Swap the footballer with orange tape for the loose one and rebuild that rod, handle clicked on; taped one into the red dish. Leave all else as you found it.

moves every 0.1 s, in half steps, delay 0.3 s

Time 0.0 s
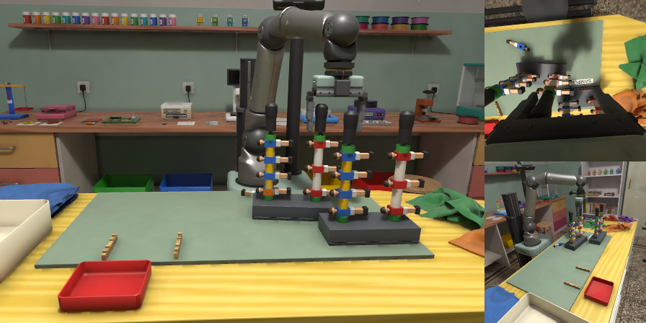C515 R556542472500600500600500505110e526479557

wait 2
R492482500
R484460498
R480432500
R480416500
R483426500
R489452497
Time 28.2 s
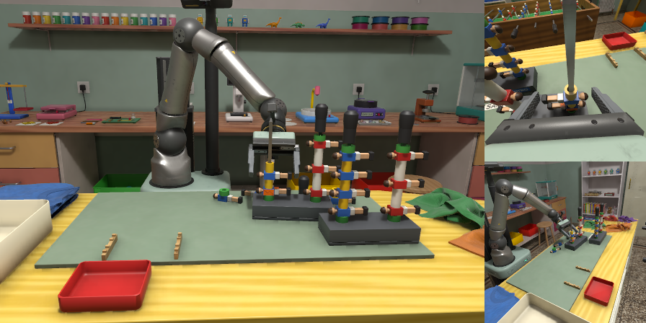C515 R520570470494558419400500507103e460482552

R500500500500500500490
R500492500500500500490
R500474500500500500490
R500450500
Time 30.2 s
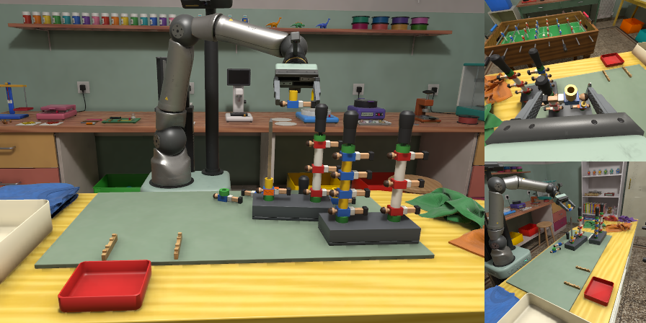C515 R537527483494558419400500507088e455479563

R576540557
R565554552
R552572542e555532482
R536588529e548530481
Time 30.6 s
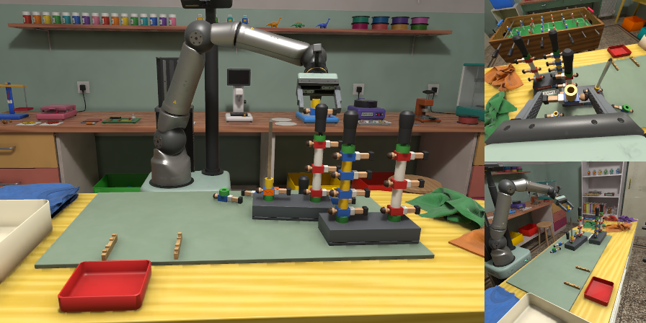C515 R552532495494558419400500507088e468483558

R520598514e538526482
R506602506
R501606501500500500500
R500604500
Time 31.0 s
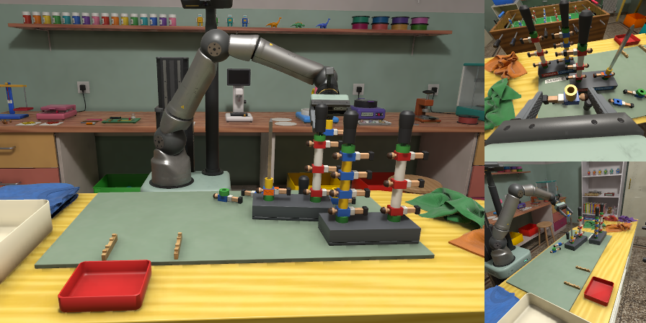C515 R565550505494557418400500507088e481490554

R500604500
R500600500
R499592501
R500572500
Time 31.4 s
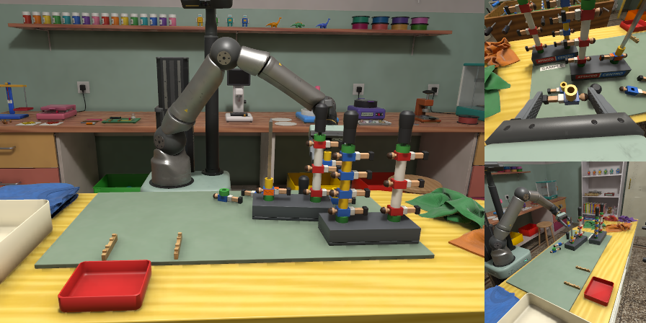C515 R565571505494557418400500507088e488496550

R500544500
R500520500
R500508500
hold
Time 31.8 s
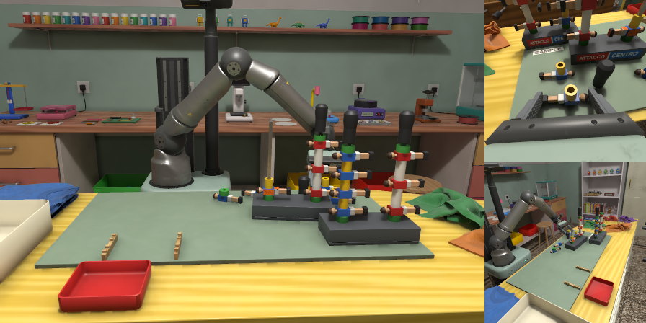C515 R565591505494557418400500507088e496503547

hold
R500506500501500499515
hold
hold
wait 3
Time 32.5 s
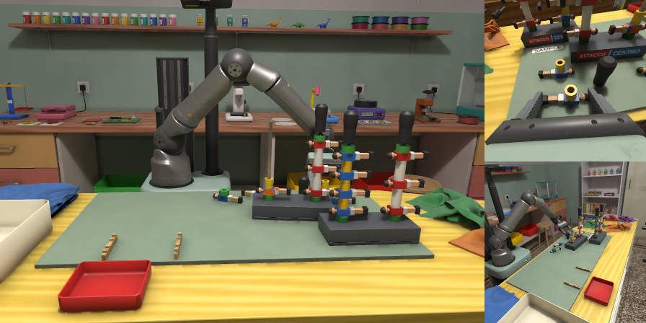C515 R565593505494557418400500507088e497504547

R500490500
R500474503
R500454506
R500434508
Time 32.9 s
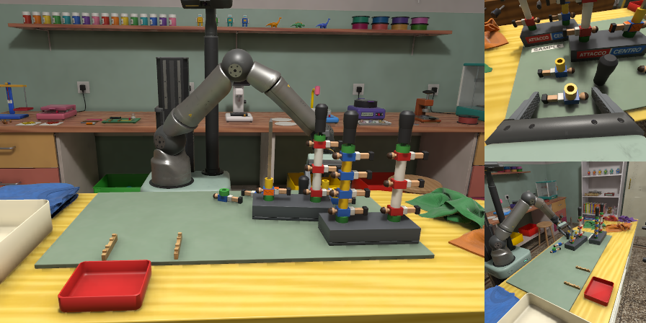C515 R565594505494557418400500507103e497505547

R494432508
R483450505
R463468491500500500460
R437476472500500500460
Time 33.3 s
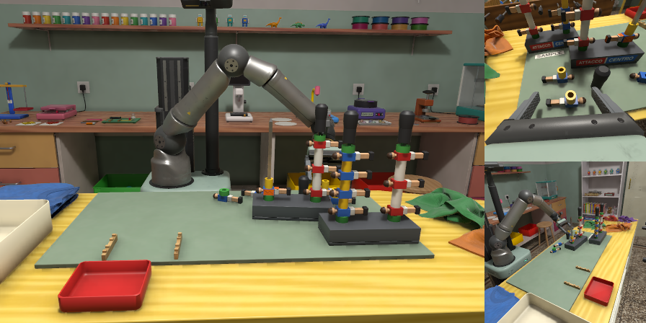C515 R565586506494557418400500507103e493500549

R417482458500500500460e432460499
R411486452500500500479
R411488452
R410488454
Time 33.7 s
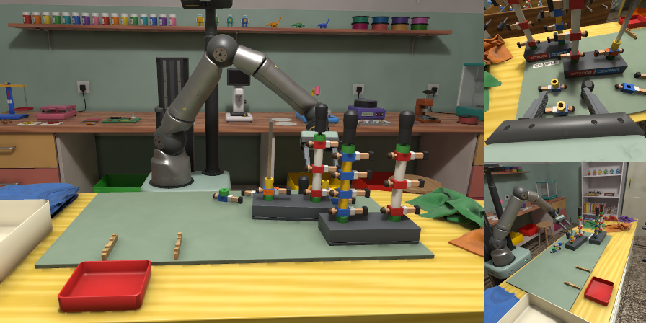C515 R557575504495557418400500507063e484493551

R411490452
R413490451
R424494448
R440502441
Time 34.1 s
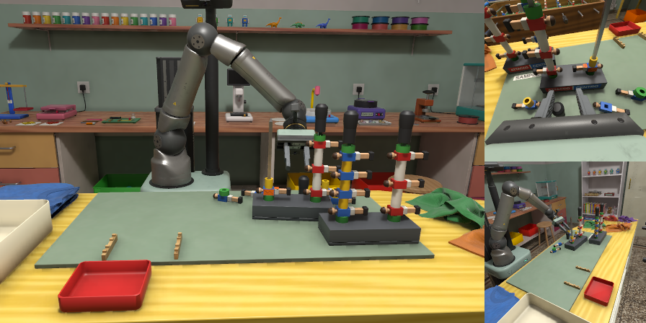C515 R539573495495557418400500506042e468485553

R462514439
R481520440
R495518452
R498514466
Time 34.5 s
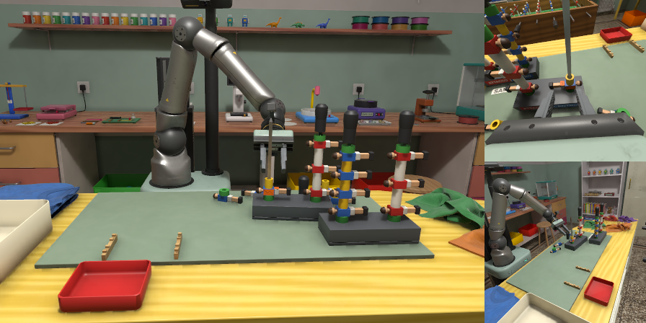C515 R520572482495557418400500507042e459481557

R500508480
hold
hold
hold
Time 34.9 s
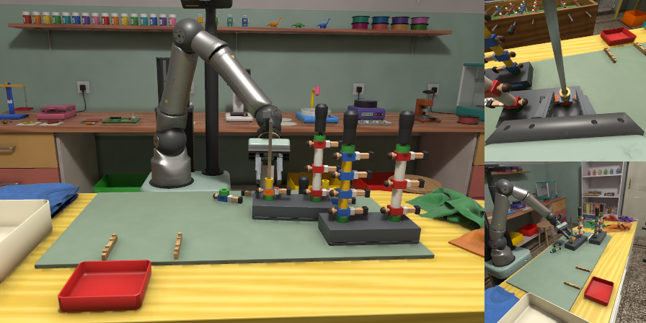C515 R517575471495558418400500507042e460483551

R500500500500500500460
R500500500500500500460
R500500500500500500460
hold
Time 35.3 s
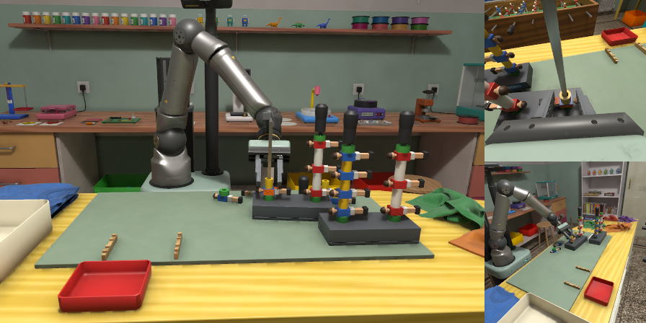C515 R517576470495557418400500507042e460483550

R500490500
R500474500
R500450500
R500426500
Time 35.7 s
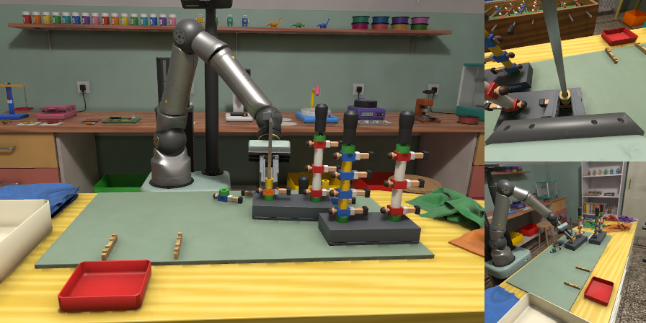C515 R517576470495557418400500507020e460483550

R500412500
R500408500
R500408500
R500408500
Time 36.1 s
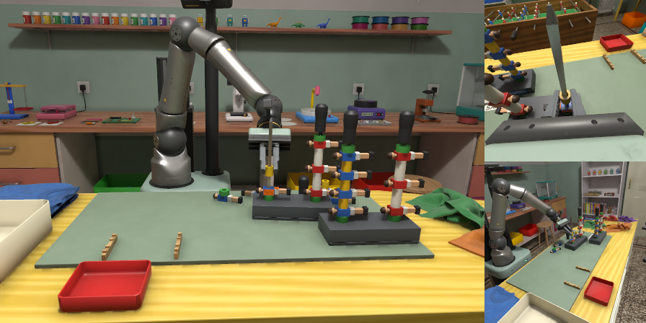C515 R517565470495557418400500507020e456480556

R501408499
R501408499
R500416503
R503426509
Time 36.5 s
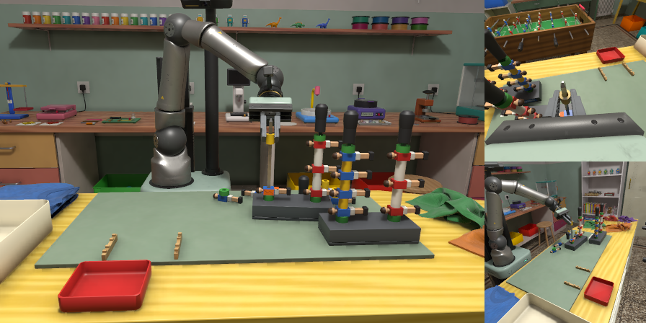C515 R517547470495558418400500507020e450478564

R511454526
R519488548
R525514568
R529534581
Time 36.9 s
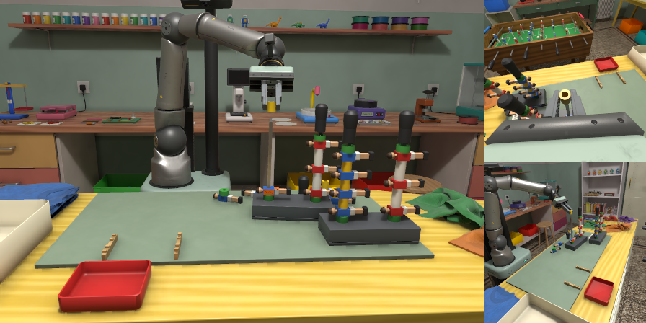C515 R517528471495558419400500507020e447477569

R530546585
R530554582
R526566572
R521580558
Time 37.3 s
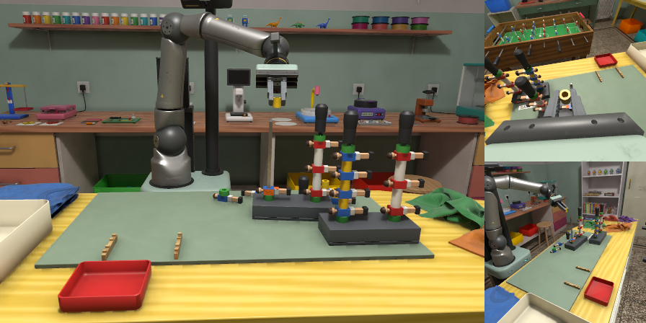C515 R523528485495557418400500507020e447476572

R515592538
R507600518
R504604507
R501604501
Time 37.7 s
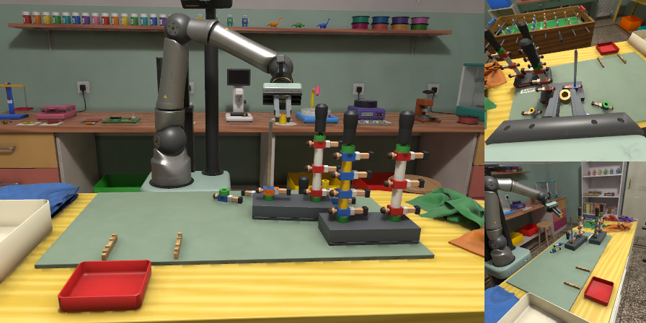C515 R528540500495557418400500507019e450477571

R500606500
R499604501
R500600500
R500592500
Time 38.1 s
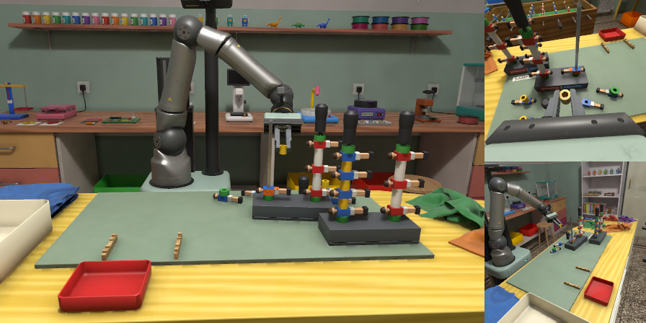C515 R530562504495557418400500507019e460480562

R500572500
R500544500
R499520501
R499506501
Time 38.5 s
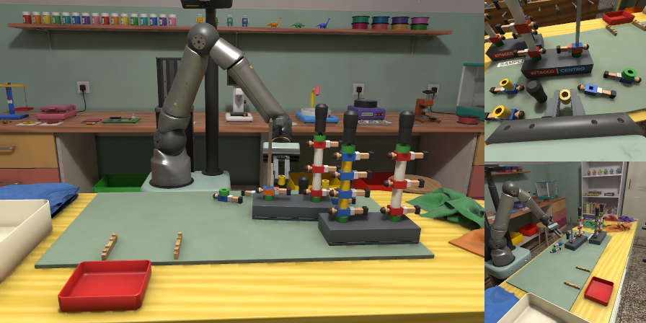C515 R530585504494557418400500507019e472487552

hold
hold
R500500500500500500524
hold
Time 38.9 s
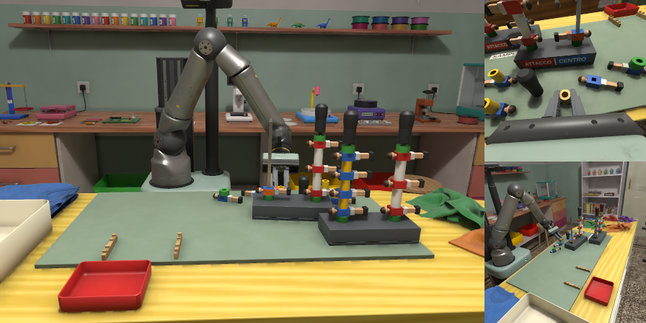C515 R530593504495557418400500507019e476489549

hold
hold
R500492500
R501478501
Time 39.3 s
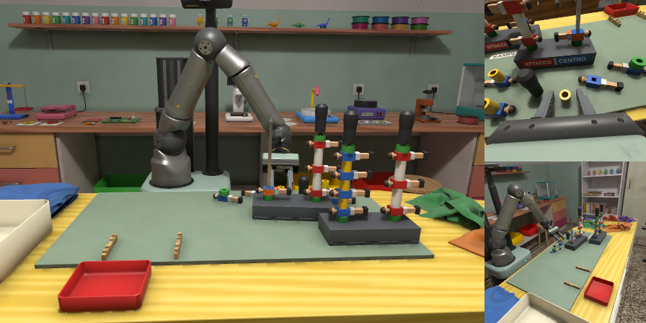C515 R530593504495557418400500507043e476489549

R501456504
R501436507
R499434504
R496450499
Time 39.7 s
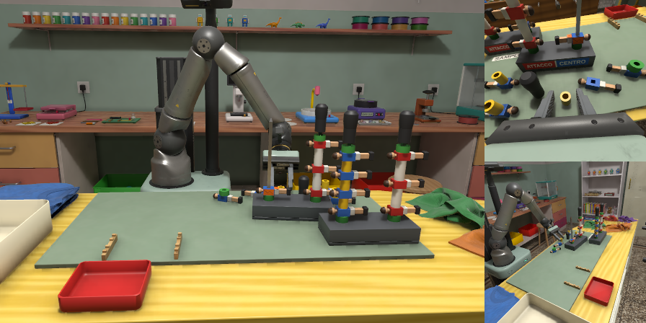C515 R530590504495557418400500507043e475488550

R489468480500500500540
R479482450500500500540
R471490425500502500540
R470496415500500500520
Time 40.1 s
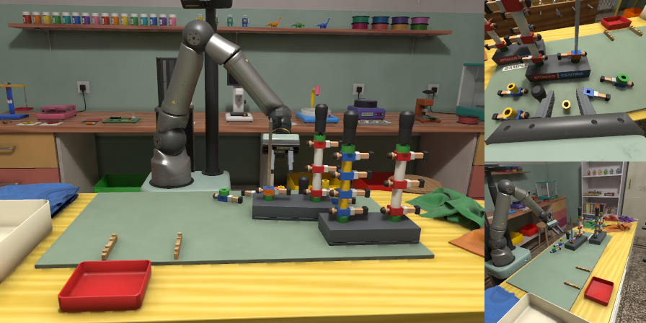C515 R529578505495557418400500507043e466483557

R474502416
R480510422
R488516433
R494520442
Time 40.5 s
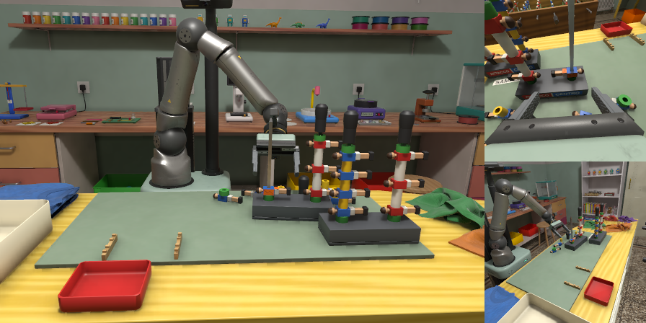C515 R523576488494558418400500507103e462482556

R496518453
R498512466
R499506482
hold
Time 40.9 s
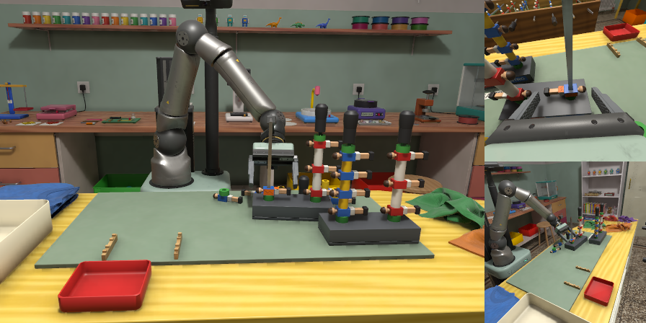C515 R521579475495558418400500507103e462484549

hold
hold
R500500500500500500460
R500500500500500500460
R500500500500500500460
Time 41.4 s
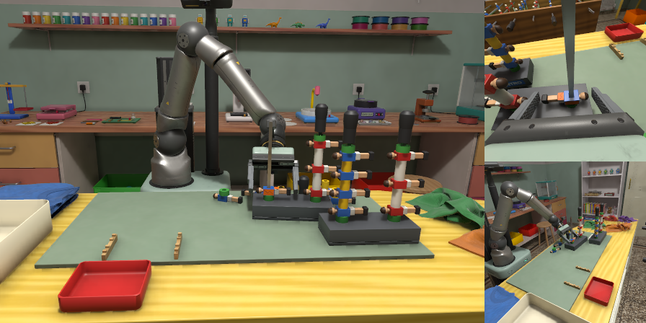C515 R520580470495557418400500507103e463485546

R500500500500500500490
R500490500500500500490
R500472500500500500490
R500448500
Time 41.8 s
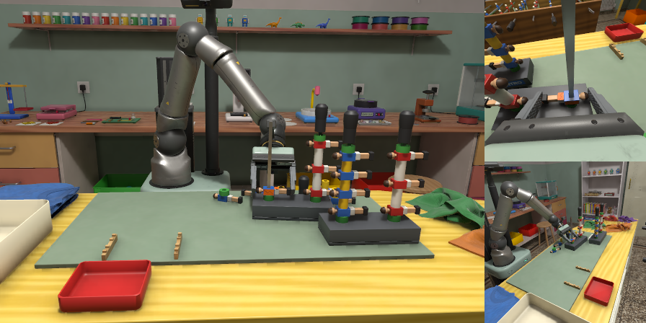C515 R520580470495557418400500507088e463485546

R500424500
R500410500
R501406501
R500406500
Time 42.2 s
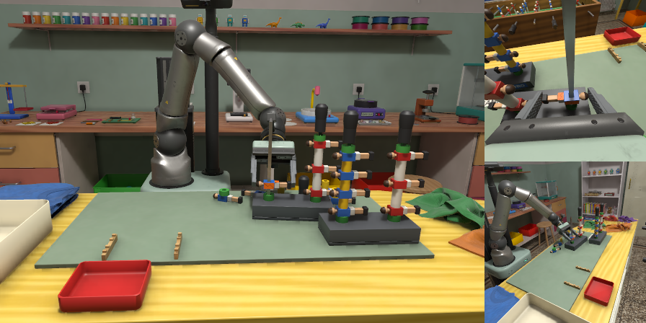C515 R520576470495558418400500507088e461483549

R500406500
R500406500
R500406500
R499410499
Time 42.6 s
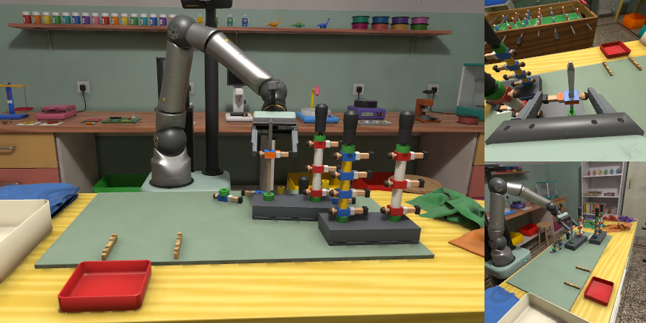C515 R520556470495558418400500507088e454479559

R496414496
R487436487501504501500
R475470474503506500500
R457506459506508500500
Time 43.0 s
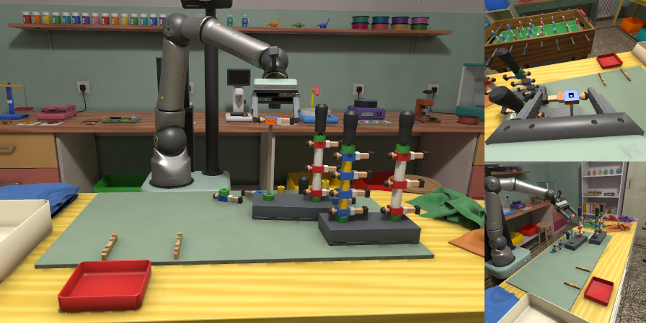C515 R520533470495558419400500507088e449477565

R440532444507510499500
R433548437510510499500
R429550436511512497500
R429550436511512497500
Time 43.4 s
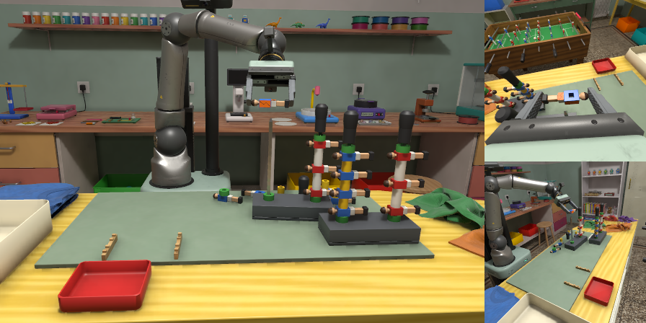C515 R516525466492559420400500510088e448477565

R430550434510512499500
R431550436510512499500
R430550437511512497500
R429550436510510496500
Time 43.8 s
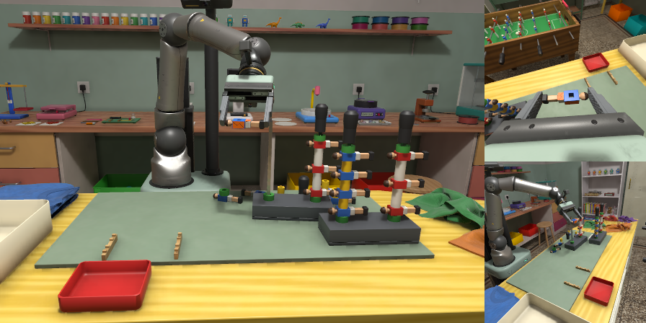C515 R499536450486566427402500519088e448478559

R430548434509510497500
R433548434509510497500
R434550433509510497500
R434550433507510499500
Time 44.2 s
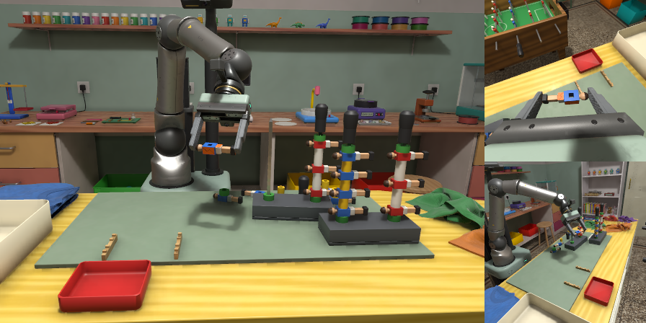C515 R483547436481573434404500528088e447481548

R434550433506510497500
R437550433506510497500
R437552433506510497500e478544432
R438552431506508497500
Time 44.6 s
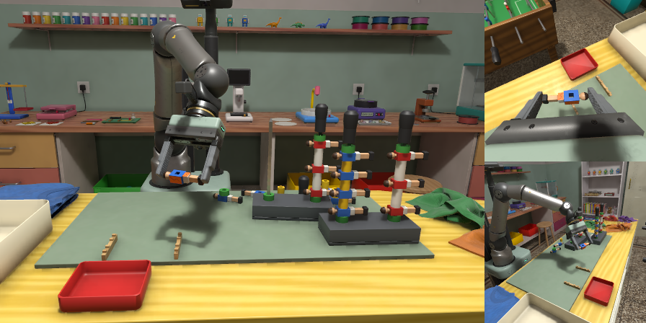C515 R470557423478577440406500535088e446487534

R438550431504508499500
R448542441503508497500
R462530459
R478516477500502500500
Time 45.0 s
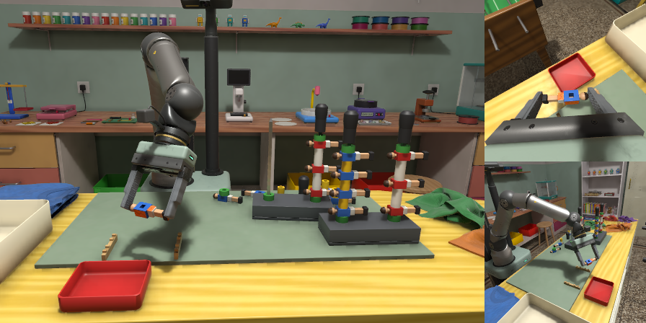C515 R453570406475581446409500542088e441497519

hold
hold
hold
R494512491
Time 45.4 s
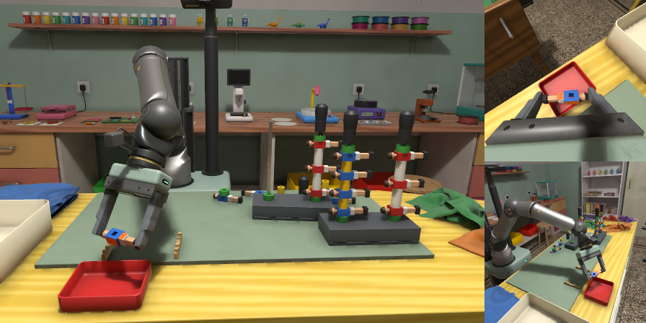C515 R445577396474582449411500546088e438505510

R489528480
R485546473
R483556472
R487554479
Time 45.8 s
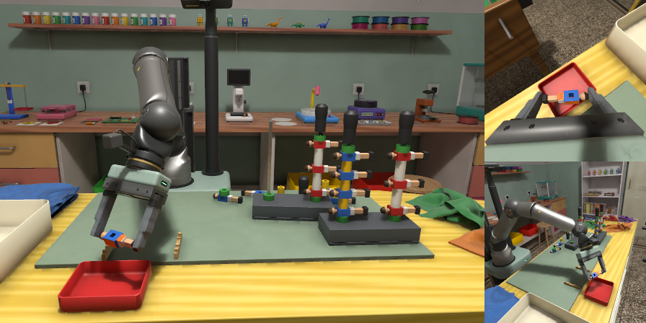C515 R444578395473582449411500546088e438506509

R494546491
R500532497
R500522500
R500510500
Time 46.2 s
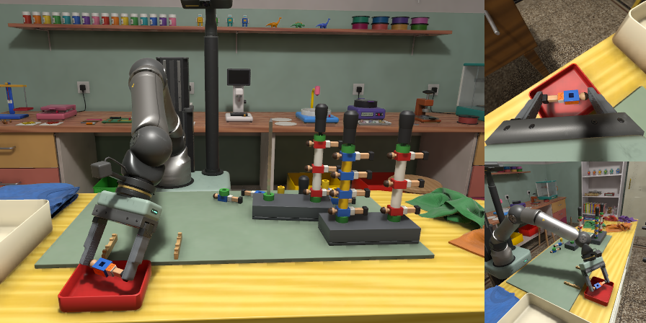C515 R441590390473582449411500546088e438513503

hold
hold
hold
R500500500500500500510
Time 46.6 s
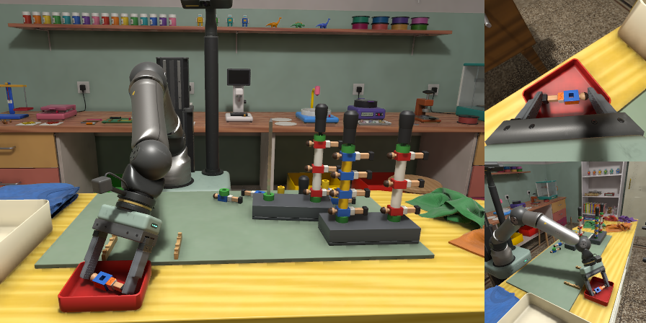C515 R441595389473582449411500546088e438515502

R500500500500500500507
hold
hold
R500490500
R500472500
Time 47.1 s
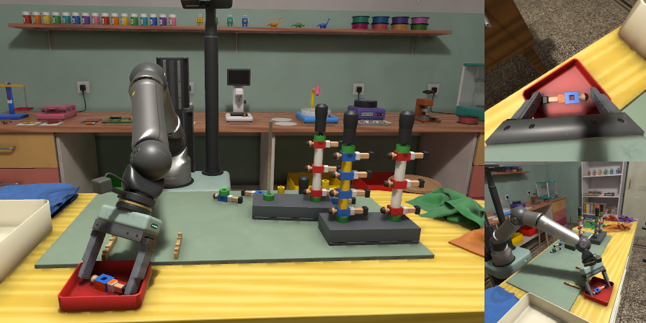C515 R441595389473582449411500546095e438515502

R500456506501502499500
R503448511501508499500
R510458530504520499508
R521478555507534496500
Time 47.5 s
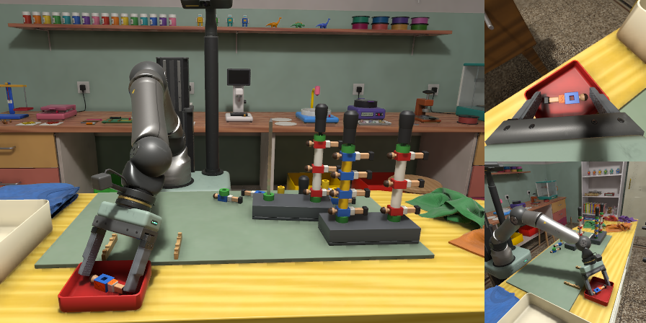C515 R441592389473582449411500546095e438514503

R526494578510548493500
R532498595511560489500
R536500602511564489500
R537500604510566487500
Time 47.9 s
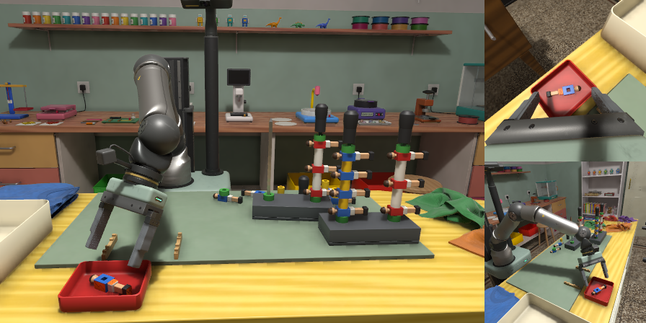C515 R443583396468584456419500559103e441509507

R540500604509566486500
R541500605507566485500
R541500602504566484500
R541498602503566483500
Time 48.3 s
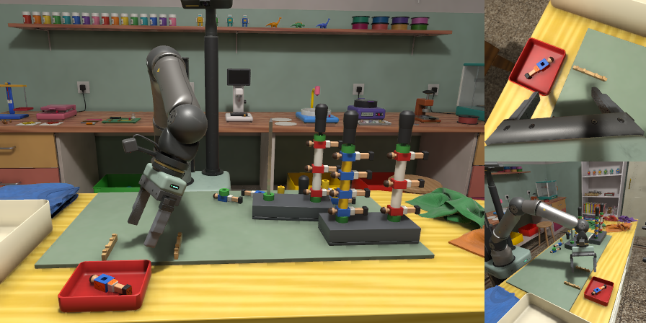C515 R450583415461589476449501586103e448504512

R544498602500566483500
R544500599499566484500
R547500597497566483500
R550498591496566484500
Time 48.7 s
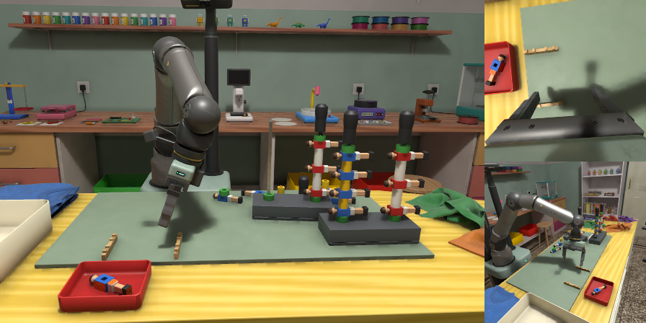C515 R460583441467594500504501600103e450497520

R553498585493566487500
R556500580493566490500
R559500574493566490500
R562500566492566491500
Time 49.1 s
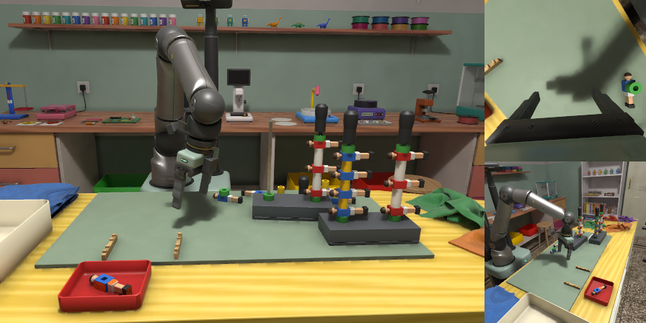C515 R469582460480597510546501589103e450489533

R564500560492566494500
R569500556493566496500
R569500553493566499500
R569500553493566499500
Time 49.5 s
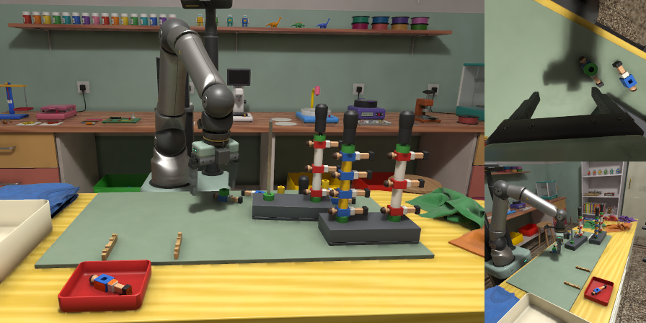C515 R483582478494599510587500549103e451483545

R569500550493564499500
R563500547493562501500
R552500542494554503500
R536500529496536501500
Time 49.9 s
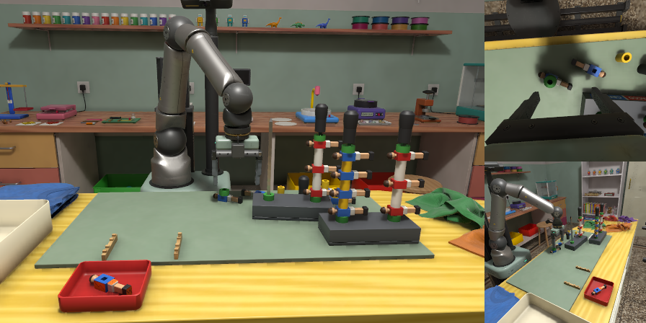C515 R499582491500600505600500501103e453481553

R520500514497520500500
hold
hold
hold
